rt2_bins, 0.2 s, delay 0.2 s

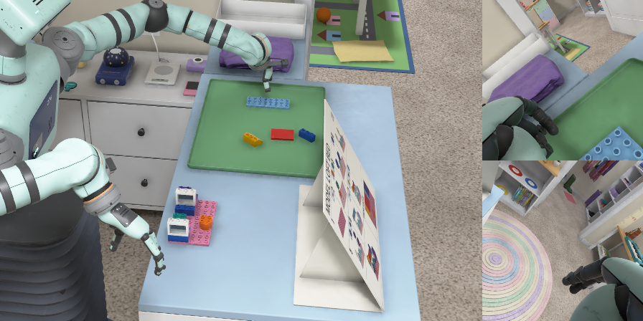R 413 -390 272, 0 0 -100, 93 -38 0, 81, tips 13 -10 103, 18 89 104, 3 90 105. L 582 588 66, 17 0 -98, 1 -100 0, 32, tips 13 -9 91, 13 -70 91, 5 -37 62. Base. Camera 680 -1354 1204, -7 81 -59, 99 11 3

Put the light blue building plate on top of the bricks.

0 128 128 128 128 128 128 0 128 128 128 128 128 128 128 128 128 128 128 117 128 128 128 154 128 128 128 128 128 128 128 128 128 128 128 128
